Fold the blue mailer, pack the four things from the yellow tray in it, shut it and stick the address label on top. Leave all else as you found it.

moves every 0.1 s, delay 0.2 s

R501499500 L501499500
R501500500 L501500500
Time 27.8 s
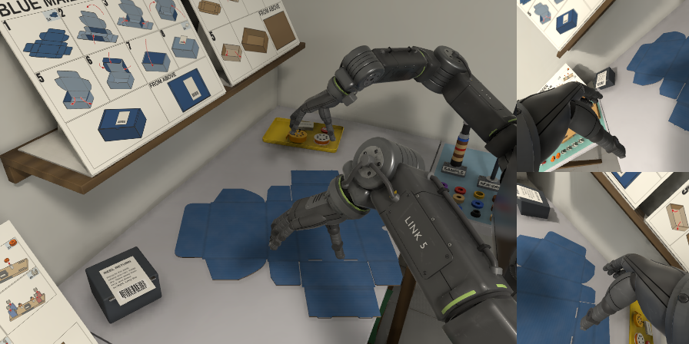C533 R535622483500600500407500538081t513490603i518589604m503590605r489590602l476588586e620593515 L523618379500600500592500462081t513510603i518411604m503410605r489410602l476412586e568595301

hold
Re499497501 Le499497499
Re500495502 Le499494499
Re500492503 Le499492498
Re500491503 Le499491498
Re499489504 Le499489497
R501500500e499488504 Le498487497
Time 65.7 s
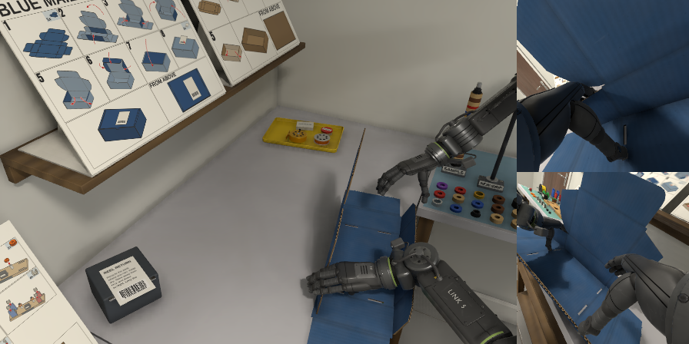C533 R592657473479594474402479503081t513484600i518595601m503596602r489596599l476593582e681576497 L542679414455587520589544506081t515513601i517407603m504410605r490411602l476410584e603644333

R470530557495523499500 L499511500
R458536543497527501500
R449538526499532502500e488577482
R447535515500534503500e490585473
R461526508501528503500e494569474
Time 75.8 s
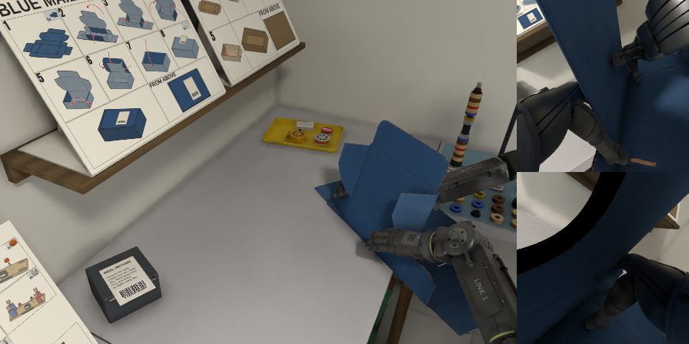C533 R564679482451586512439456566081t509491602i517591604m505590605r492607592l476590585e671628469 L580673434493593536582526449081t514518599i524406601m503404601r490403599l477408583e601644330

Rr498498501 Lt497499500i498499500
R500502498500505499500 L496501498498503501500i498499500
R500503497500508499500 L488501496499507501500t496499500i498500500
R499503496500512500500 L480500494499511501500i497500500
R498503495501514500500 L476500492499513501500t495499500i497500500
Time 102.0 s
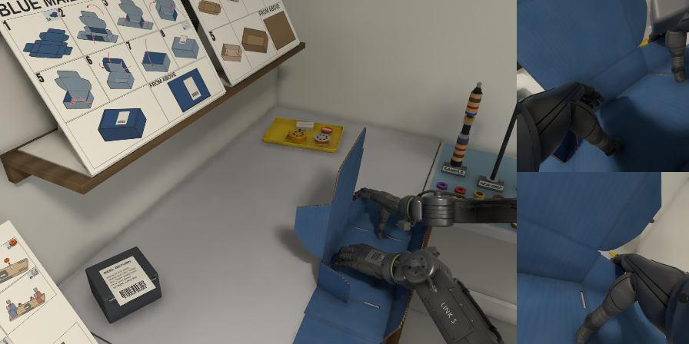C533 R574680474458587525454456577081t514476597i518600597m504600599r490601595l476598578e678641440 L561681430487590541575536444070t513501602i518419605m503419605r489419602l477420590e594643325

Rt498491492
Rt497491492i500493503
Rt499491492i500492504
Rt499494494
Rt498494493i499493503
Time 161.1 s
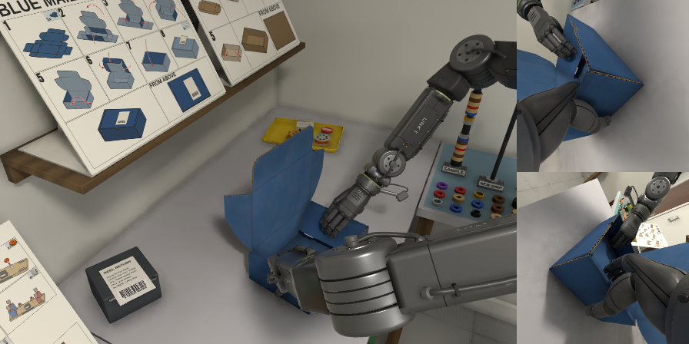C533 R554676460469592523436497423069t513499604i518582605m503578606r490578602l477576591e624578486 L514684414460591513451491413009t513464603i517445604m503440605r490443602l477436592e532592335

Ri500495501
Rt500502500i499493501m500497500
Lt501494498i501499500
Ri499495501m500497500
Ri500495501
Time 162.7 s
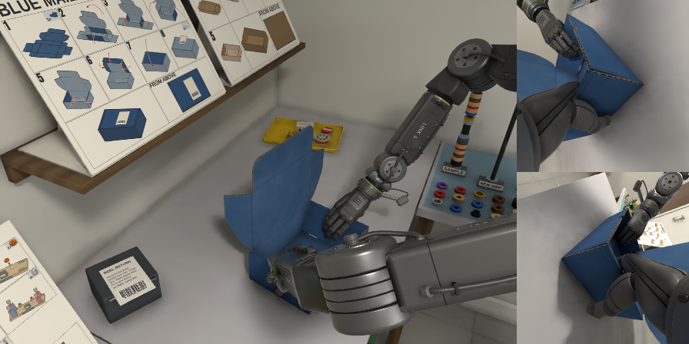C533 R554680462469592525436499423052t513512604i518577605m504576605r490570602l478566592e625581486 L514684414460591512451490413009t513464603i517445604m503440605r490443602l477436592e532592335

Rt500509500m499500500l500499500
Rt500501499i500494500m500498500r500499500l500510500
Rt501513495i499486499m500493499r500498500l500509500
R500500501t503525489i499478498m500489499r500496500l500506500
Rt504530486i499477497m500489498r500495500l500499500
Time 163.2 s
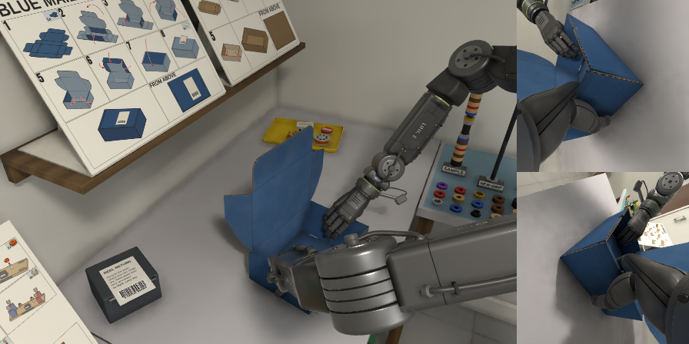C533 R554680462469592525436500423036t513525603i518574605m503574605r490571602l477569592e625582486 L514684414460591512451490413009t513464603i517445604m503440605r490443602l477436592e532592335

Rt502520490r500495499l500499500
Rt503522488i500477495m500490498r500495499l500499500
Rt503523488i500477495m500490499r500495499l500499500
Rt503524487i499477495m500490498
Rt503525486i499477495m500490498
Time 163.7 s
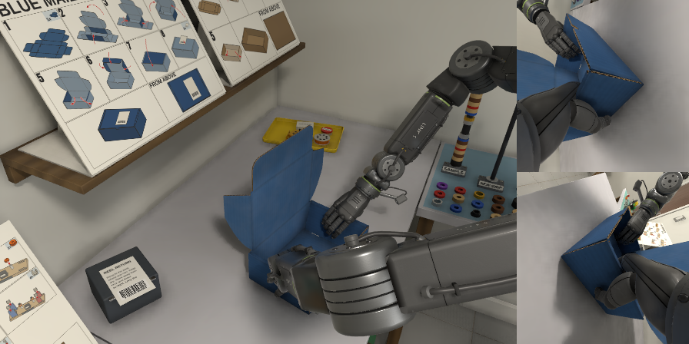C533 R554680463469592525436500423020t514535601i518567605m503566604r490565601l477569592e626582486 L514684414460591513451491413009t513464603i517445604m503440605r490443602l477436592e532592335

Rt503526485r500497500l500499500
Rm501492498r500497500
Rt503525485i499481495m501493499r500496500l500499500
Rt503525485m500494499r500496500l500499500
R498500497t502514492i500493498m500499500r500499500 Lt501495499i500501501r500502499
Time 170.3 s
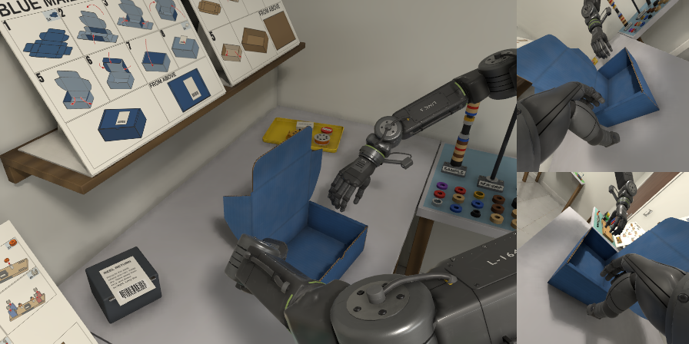C533 R562660469479597488427476436058t512504604i518574605m503575605r489574602l476578590e653587495 L509655397507597522477523405062t513496605i518423605m503420605r490420602l477418589e536587308

R518491567498520500500 L497493487l500504502
R508497573499520500500
R500500577500519499500
R496501575500519499500
R497501556501514499500
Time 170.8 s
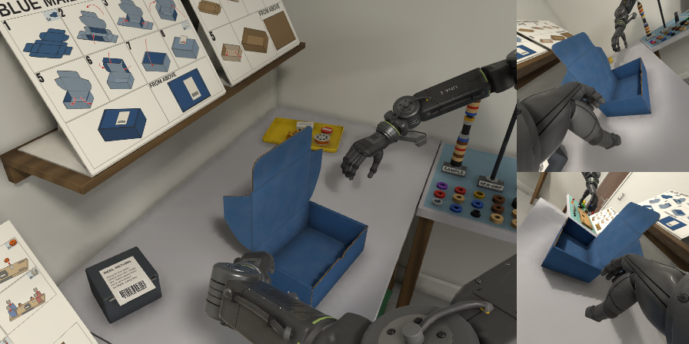C533 R570655493476596489413473459060t512503604i518575605m503576605r489576602l477577591e664585497 L507650387519595525492527404060t513497604i518425605m503424605r489423602l477422591e538586303

R498500533
hold
hold
hold
hold
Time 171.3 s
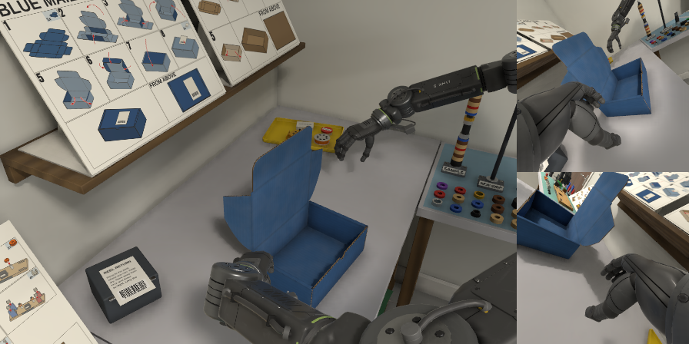C533 R568655511475597493408474472060t512503604i518576605m503576605r489576602l477577591e661586496 L507650387519595525492527404060t513497604i518425605m503424605r489423602l477422591e538585302

hold
hold
L501500499
L502500498
Le498497502
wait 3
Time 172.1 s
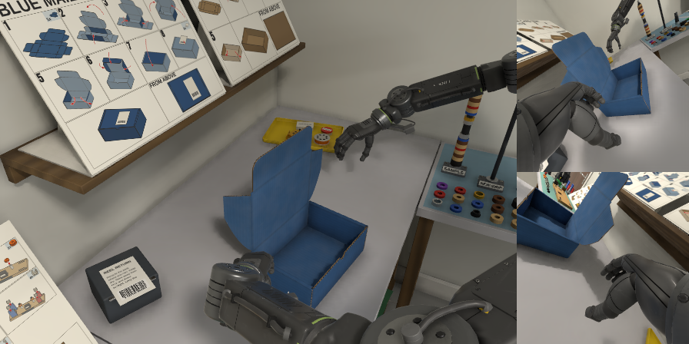C533 R568655511475597493408474472060t512503604i518576605m503576605r489576602l477577591e661586496 L507651387519595525492527404060t513497604i518425605m503424605r489423602l477422591e538585302

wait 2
R502499500 L501499500
R504499500500501501500 L502499502 B501500502
R508499501 L503499504500501500500 B502499505
R512500502500502500500 L504499506500502500500 B503499508
R516500503500503500500 L505500508 B504499510
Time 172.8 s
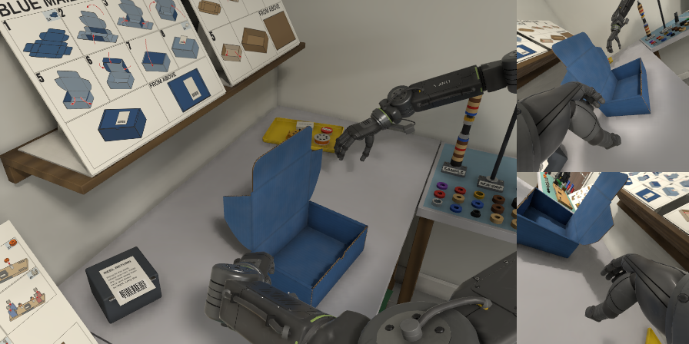C533 R568655511475597493408474472060t512503604i518576605m503576605r489576602l477577591e661586497 L507650387519595525493527404060t513497604i518425605m503424605r489423602l477422591e538585302

R520500504500503500500 L507499511500503500500 B505499513
R524499504500504500500 L508500513500504500500 B506498516
R528499505500504500500 L509499515500505500500 B506498518
R532500505500505500500 L510499516500505500500 B507498519
R535500506500505500500 L511499518500505500500 B508498521
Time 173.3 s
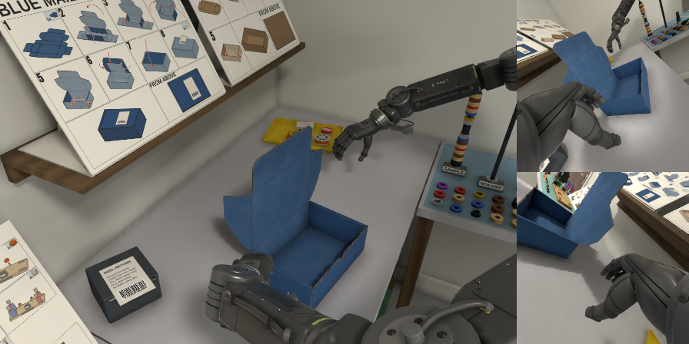C533 R567655511475596493408474472060t512503604i518576605m503576605r489576602l477577591e661585500 L506650386519595525493527404060t513497604i518425605m503424605r489423602l477422591e538585302

R536499506500506500500 L512499519500506500500 B509498522
R538499507499506500500 L512500521500506500500 B509498523
R539499507499506500500 L513500522500506500500 B509498524
R541499507499506500500 L513500522500506500500 B509498525
R541499506500506500500 L514499522500507500500 B509498525
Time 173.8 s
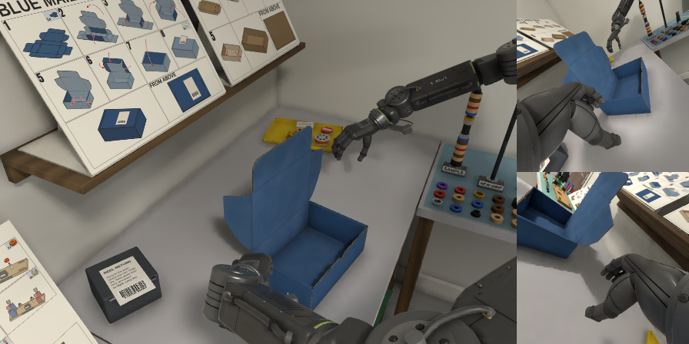C533 R566655510475596493408474472060t512503604i518576605m503576605r489576602l477577591e660582504 L506651386519595525494526404060t513497604i518425605m503424605r489423602l477422591e539587301

R541499507500506500500 L513499521500507500500e492500517 B509498525
R540500507500506500500 L512499521500506500500 B509498524
R538500507500506499500 L511499520500506500500 B509498523
R536500506500506499500 L512500520500506500500 B508497521
R534499506500505500500 L511499518500505500500 B507498520
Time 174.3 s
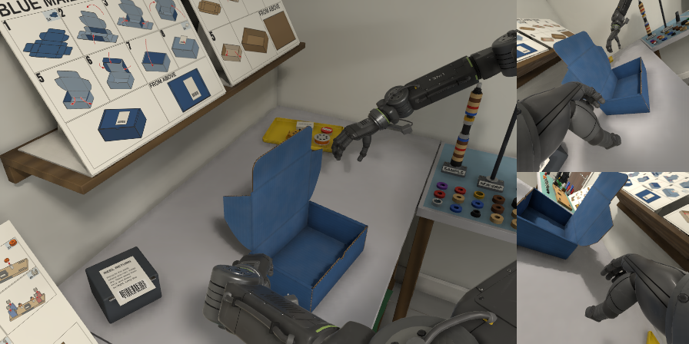C533 R566655510474596493408473471060t512503604i518576605m503576605r489576602l477577591e658578507 L506650386519595525494526404060t513497604i518425605m503424605r489423602l477422591e538587301

R532499505500505500500 L511499517500505500500 B507498518
R529499505500504500500 L509499514500504500500 B506499516
R525499504500504500500 L507500512501504500500 B505498514
R521500504 L506500510501503500500 B504499512
R517500502500502500500 L506499508 B503499509
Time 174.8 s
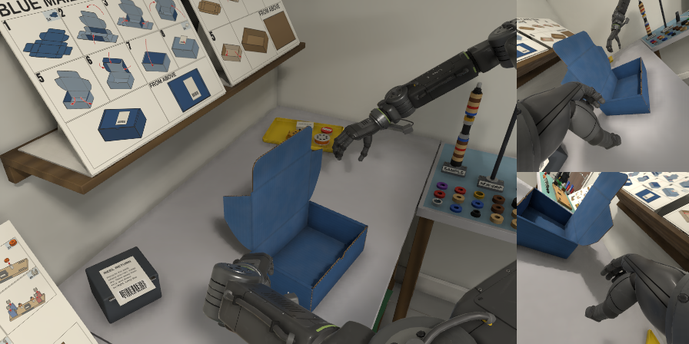C533 R567655510475596493408474472060t512503604i518576605m503576605r489576602l477577591e656573509 L506651386519595524493526404060t513497604i518425605m503424605r489423602l477422591e539588301

R512500502 L505499506500502500500 B502500506
R508499500500501500500 L503499503
L502499501
hold
hold
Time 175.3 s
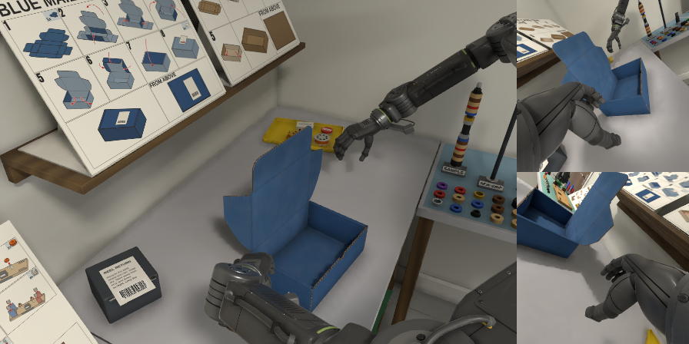C533 R568655511475596493408474472060t512503604i518576605m503576605r489576602l477577591e655571510 L507651387519595525493526404060t513497604i518425605m503424605r489423602l477422591e539589301

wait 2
L501499499
R501498499e502504500 Le499503499
Re505507499 Le499506498
Re507510498 Le499509496
Re508512498 L501498499e499510496
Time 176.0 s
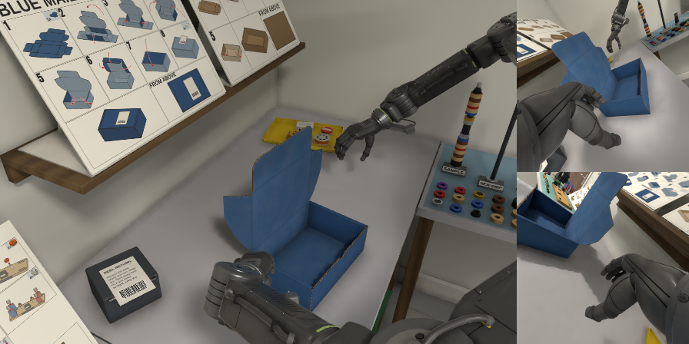C533 R568655511475596493408474472060t512503604i518576605m503576605r489576602l477577591e656572510 L507650387519595525493526404060t513497604i518425605m503424605r489423602l477422591e539589301

Re509513498 Le499512496
Re509514497 Le499513496
Re508515497 Le499514496
Re508515497 L500499499e499514496
R500500499e507515497 Le499514496
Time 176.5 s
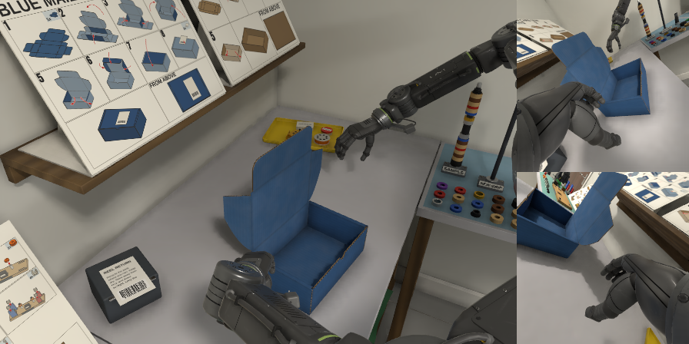C533 R569655511475596493408474472060t512503604i518576605m503576605r489576602l477577591e660576509 L507650387519595524493526404060t513497604i518425605m503424605r489423602l477422591e539593299

Re506515498 L500500499
Re505512498 L501500499e500511498
Re503508499 L501501499e500508499
R501500499
hold
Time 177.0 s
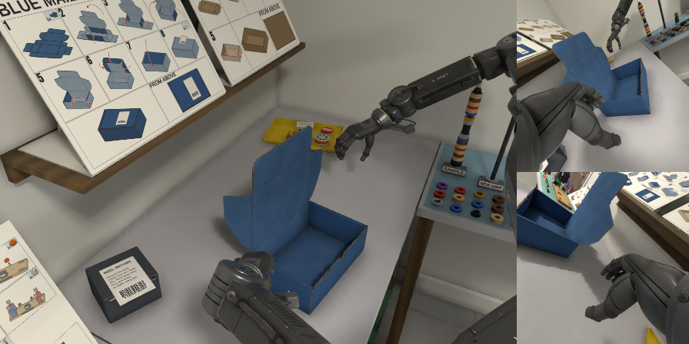C533 R568655511475596493408474472060t512503604i518576605m503576605r489576602l477577591e662581508 L507650387519595524493526404060t513497604i518425605m503424605r489423602l477422591e539598297

hold
hold
hold
Rt500497501i500504501m500502501r500495500
Rt500492501i501507501m501506501r501477494l501486502
Rt501489499i502511499m502510500r502461475l504465494
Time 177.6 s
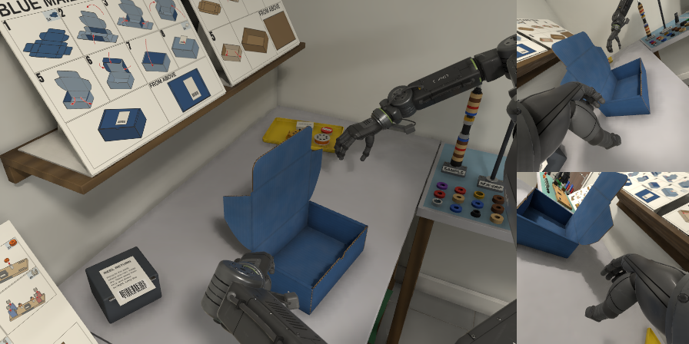C533 R568655511475596493408474472062t512502604i518577605m503576605r489575602l477577591e663582507 L507651387519595525493526404060t513497604i518425605m503424605r489423602l477422591e539598297

Rt501490498m502511499r502466460l506456472
Ri501506498r502482462l503473461 L501499499
Ri501503499l501492469
Rl500501485
Rl500500496
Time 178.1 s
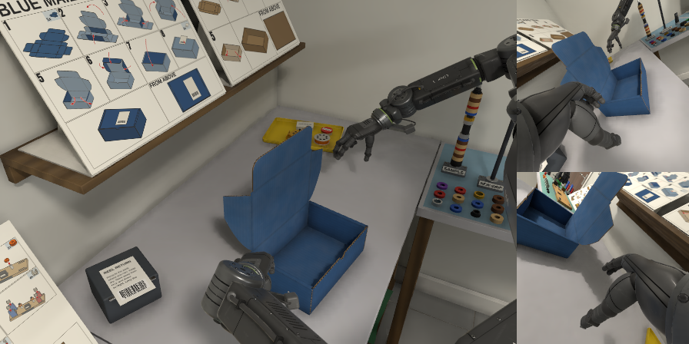C533 R568655511475596493408474472081t513490603i520589604m505589605r492534558l482532556e663582507 L507651387519595525493526404060t513497604i518425605m503424605r489423602l477422591e539598297

Rl501500498
R502501509501503500500t500510501i500490501m500494500l500501498
R503506530503510499500t500516501i500484501m500489500
R505510552504516498500t500516501i500485501m500488500
R506513566505521498500t500514500i500487500m500488500
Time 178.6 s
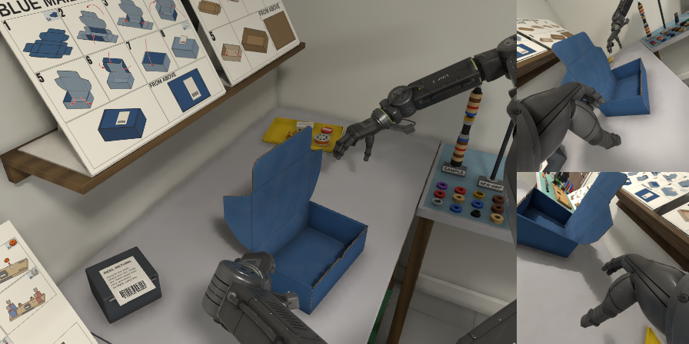C533 R569655513475597494407474475071t513498604i520580605m505583605r492533556l482533550e662582507 L507650387519595525493526404060t513497604i518425605m503424605r489423602l477422591e539598297

R507514572506522498500t500506500i500494500m500488500
R508514574507523498500t500505500i500495500m500490500
R508514574507523498500t500503500i500497500m500495500
R507515574507524498500t500504500m500499500
R507515572507523498500t500515498i499492499m500494499r500501498l500500499
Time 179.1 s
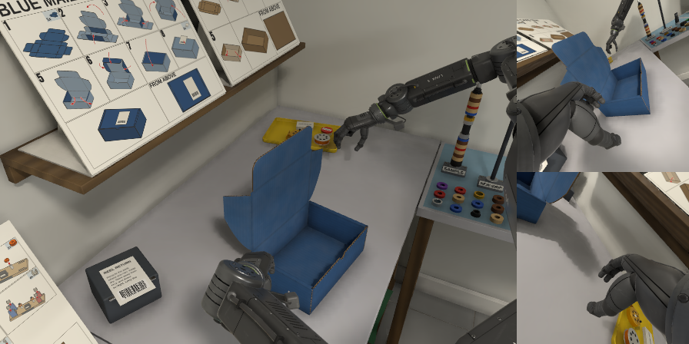C533 R571661541478597507403478500043t513511604i520567605m505567605r492533556l482533550e659585509 L507650387519595525493526404060t513497604i518425605m503424605r489423602l477422591e539598297

R507516569507521498500t500502500i500499500m500498500r500501500l501500500
R507517563506518498500t500497500
R506520556505515498500m500502501r500500501
R505522548504511499500
R504524539503507499500m500501500
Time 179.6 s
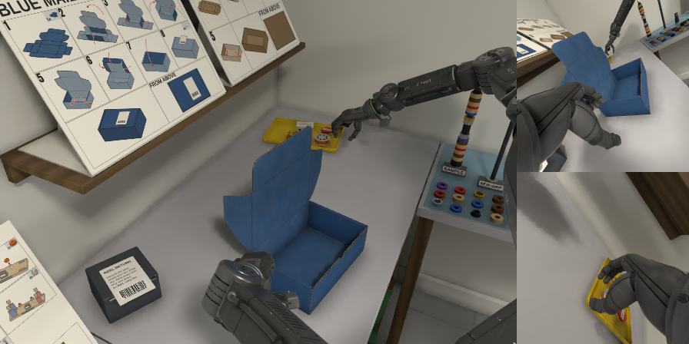C533 R573668568484597519405479524038t513514604i520565605m505565605r492534556l483533550e650594511 L507650387519595525493526404060t513497604i518425605m503424605r489423602l477422591e539598297

R504522528
R503515516502502500500
R502508507
hold
hold
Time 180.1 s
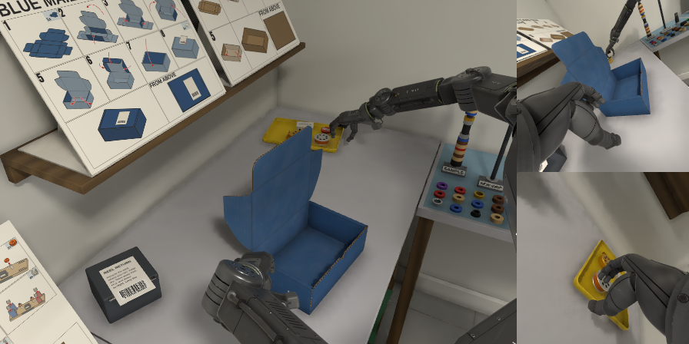C533 R574675579486596522407479529040t513513604i520565605m505566605r492534556l483533550e641605510 L507650387519595524493526404060t513497604i518425605m503424605r489423602l477422591e539598297

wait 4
R501498498
hold
R501498498
hold
hold
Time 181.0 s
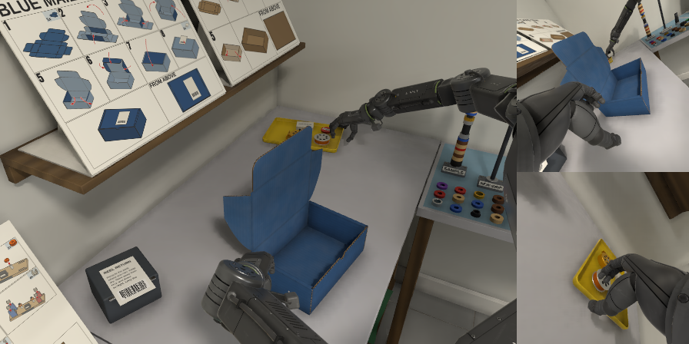C533 R574675579486596523407479530040t513513604i520565605m505566605r492534556l483533550e641605510 L507650387519595525493526404060t513497604i518425605m503424605r489423602l477422591e539598297

R500508497t500502500i500498500m500498500
R499516497t500505500i500496500m500495500
R499522497i500496500m500495500
R499521498t500504500i500495500m500495500
R499515498t500503500i500496500m500495500
R499510498t500503500i500496500m500495500
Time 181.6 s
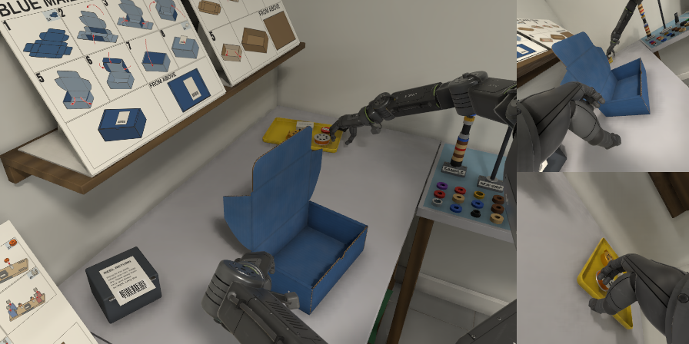C533 R573680579486596523407479530031t513517604i520561605m505561605r492534556l483533550e638609509 L507650387519595525493526404060t513497604i518425605m503424605r489423602l477422591e539598297

Rt500503500i500496500m500495500
Rt500503500i500496500m500495500
Rt499503500i500496500m500495500
Rt499503500i500496500m500495500
Rt500504500i500496500m500495500
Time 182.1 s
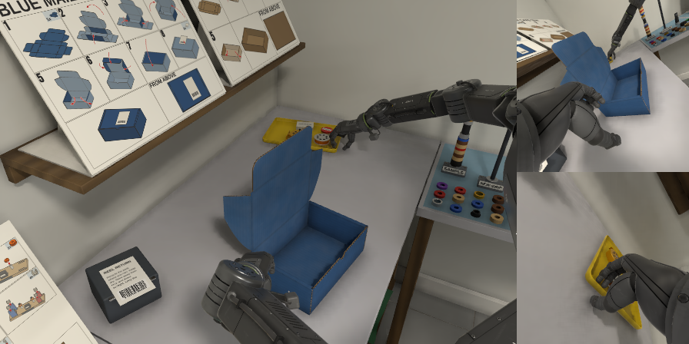C533 R573684578486596523407479530020t513521604i520555605m505553605r492534556l483533550e636611508 L507650387519595525493526404060t513497604i518425605m503424605r489423602l477422591e539598297

Rt500504500i500496500m500499500
Rt500504500i500495500
Rt500504500i500495500
R501499496t500504500i499500500
R501499493t500504500
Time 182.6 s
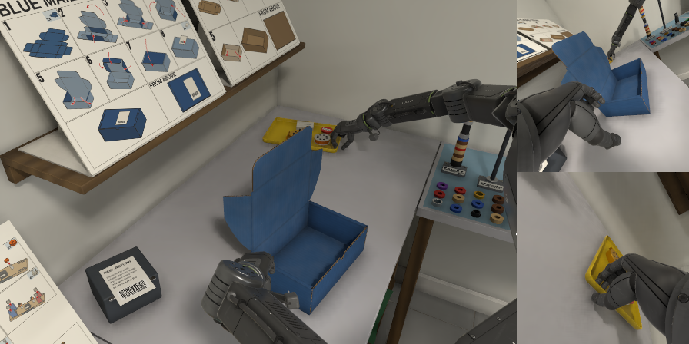C533 R573684578486596523407479530011t513527604i520549606m505551606r492534556l483533550e636611508 L507650387519595525493526404060t513497604i518425605m503424605r489423602l477422591e539598297

R502499493t500504500
R501498495500501500500t500504500
R501499496t500504500
Rt500504500
R501499498500500500500m500499499
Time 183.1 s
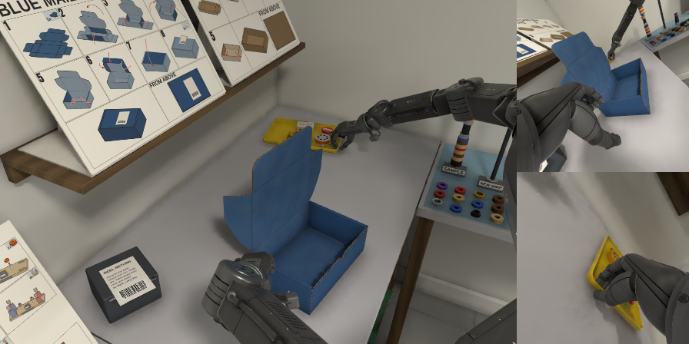C533 R573684577486596523407479530005t513533604i519550606m505551606r492534556l483533550e638610508 L507650387519595525493526404060t513497604i518425605m503424605r489423602l477422591e539598297

Rt501506497i500495498m500495498r500500499l500500499
R501498497t502516492i499490496m499490495r500500497l500500498
R503498487t503525486i498485494m499485493
R504498474500501500500t503526485i497486494m499486493l500500498
R506498460500502500500i497486494r500500498l500500498
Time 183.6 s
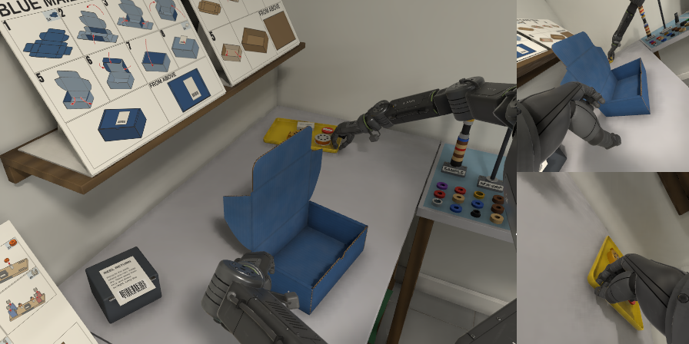C533 R573684576486596523407479530000t513538603i520548605m505549605r492534554l482533549e639610509 L507650387519595524493526404060t513497604i518425605m503424605r489423602l477422591e539598297

R507498450500503500500t504525485r500500498
R507498444500503500500r500500498l501500498
R507498440499503500500r500500498
R507499438499503500500
R508499437499503500500t503524486i497485493r500500498l500500498
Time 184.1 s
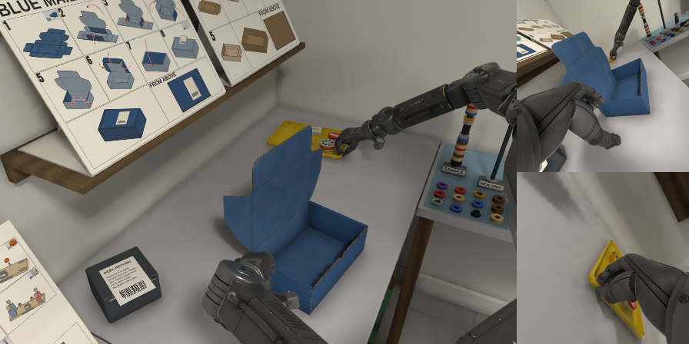C533 R575684561487596524408479533000t513538603i520548605m504548604r492534551l483533546e650598510 L507650387519595525493526404060t513497604i518425605m503424605r489423602l477422591e539598297

R509499438499503500500
R508499438499503500500
R507499440499503500500
R507499443500503500500i500484493r500501499l500501499
R506499449500503500500
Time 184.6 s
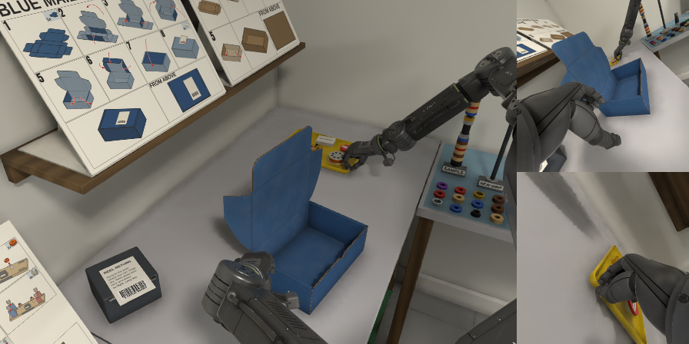C533 R577684537488596524410479538000t513538603i516549605m504547604r492534549l482533544e655592510 L507650387519595525493526404060t513497604i518425605m503424605r489423602l477422591e539598297

R505499456
R504498470
R502498483t502524486i501483493r499501499l500501500
hold
R501499497
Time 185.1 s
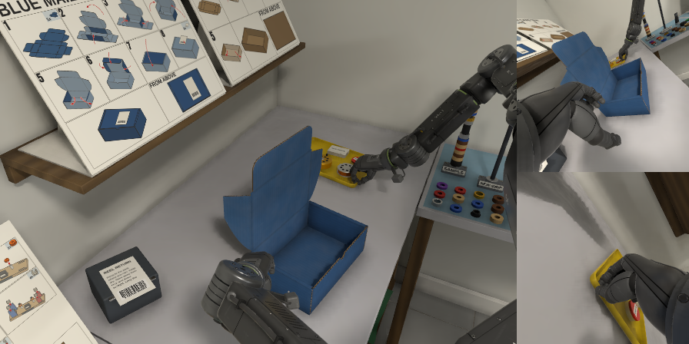C533 R579684520489596524411479540000t513538603i515549605m504547604r492534548l482534543e656591510 L507650387519595525493526404060t513497604i518425605m503424605r489423602l477422591e539598297

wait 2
Rt500512494i502490496m500494497
Rt500501500i500499500m500499500
Rt500499500i499501500m500501500
Rt500499500i498502500m500502500
Rt500499499m500502499
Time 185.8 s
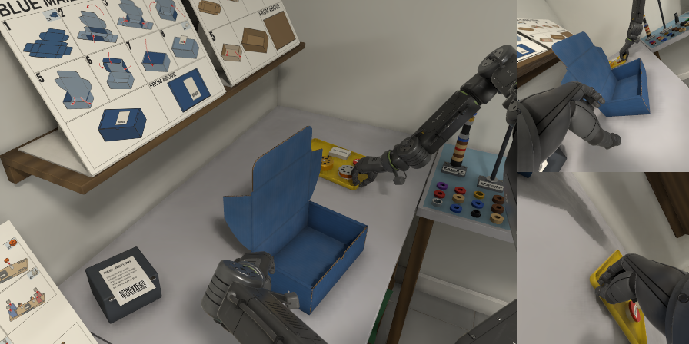C533 R579684519489596524411479540000t513536603i515550606m504547605r491535547l482535543e656591510 L507650387519595525493526404060t513497604i518425605m503424605r489423602l477422591e539598297

Rt500498500i499503500m500503500
Rt500488501i501508500m500509501r500500502l500499502
Rt500482501i503514500m501514501r500499503
Rt500478501i503516500m501517501r501498504l501498505
Rt500479500i503518500m501519500r500499505l500500503
Rt500480500i503518500m501519500l500500503
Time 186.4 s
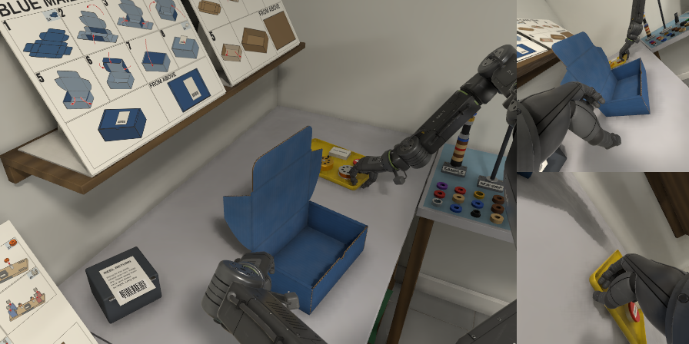C533 R579684519489596524411479540026t513522604i516562606m504560605r491534550l482534545e656591510 L507650387519595525493526404060t513497604i518425605m503424605r489423602l477422591e539598297

Rt501481501i502516500m501518500r500501503
Rt501478497i501511499m501513499r500500502
Rt502479495l500500501
Rt502486495m500502500
Rt501492497
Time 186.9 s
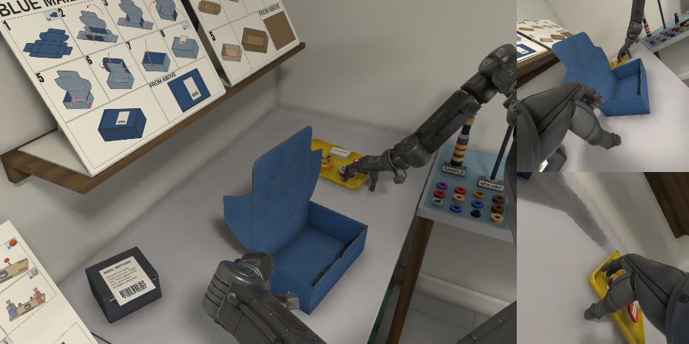C533 R579683519489596524411480540081t512492604i520586605m505586605r492534555l482534549e656591510 L507651387519595525493526404060t513497604i518425605m503424605r489423602l477422591e539598297

R501494499t501496498l501499501
R500485500500501500500t501500500
R499478503499502500500t500504502
R498476507497504500500t499507503
R497479513495506499500t499507503
